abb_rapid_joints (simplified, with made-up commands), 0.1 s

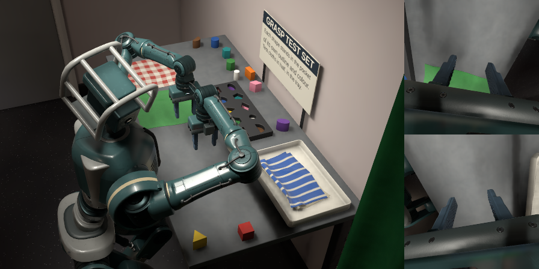R joints 107 10 -84 102 109 -94 5, 339 39 158, -2 1 -100, 100 -2 -2, 57. L joints 122 62 -100 127 113 -96 -25, 333 231 154, -1 1 -100, -100 0 1, 55. Torso joints 267. Base. Camera -87 -1083 1247, 26 71 -66, 94 -35 0
T_ROB_R: MoveAbsJ [106.9,9.6,-84.0,101.9,109.3,-94.5,5.2], v10, fine, tool0;
T_ROB_R: g_MoveTo 56.7;
T_ROB_L: MoveAbsJ [121.8,61.7,-100.1,126.8,113.1,-96.0,-24.8], v10, fine, tool0;
T_ROB_L: g_MoveTo 54.7;
Set_torso [266.8];
Set_base [0.0,0.0,0.0];

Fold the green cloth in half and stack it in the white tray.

T_ROB_R: MoveAbsJ [107.0,9.5,-84.0,101.8,109.3,-94.5,5.2], v80, fine, tool0;
T_ROB_L: MoveAbsJ [121.8,61.8,-100.1,126.9,113.1,-96.0,-24.8], v80, fine, tool0;
Set_base [0.0,15.7,0.0];
